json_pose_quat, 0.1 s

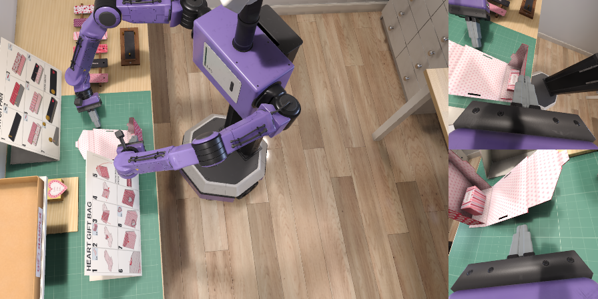R 536 -275 31, 17 70 -69, 92 -36 -14, 0. L 469 -75 145, -45 -57 -69, -86 49 15, 0. Base. Camera 674 524 1638, -29 -23 -93, -78 62 9
{"right": {"position": [0.536, -0.275, 0.031], "rotation": [0.271, -0.774, -0.497, -0.282], "gripper": 0.000}, "left": {"position": [0.469, -0.075, 0.145], "rotation": [0.370, 0.488, -0.779, 0.134], "gripper": 0.000}, "base": [0.000, 0.000, 0.000]}

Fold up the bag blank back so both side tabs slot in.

{"right": {"position": [0.538, -0.274, 0.030]}, "left": {"position": [0.468, -0.076, 0.144], "rotation": [0.374, 0.487, -0.779, 0.129]}}
